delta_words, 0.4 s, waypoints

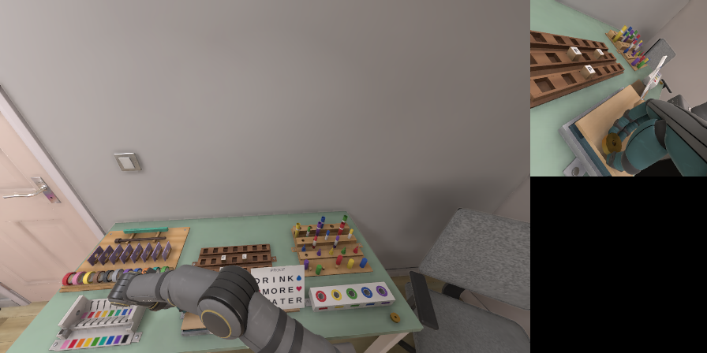R -242 663 262, 0 100 0, 97 0 23, 17, tips 4 23 103, 19 53 105, 4 54 105. Base. Camera 723, 0 53 85, 100 0 0

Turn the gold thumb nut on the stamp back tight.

R left 1 near 1 cw 1 open 2t500499500i500502500m500501500 B500500500
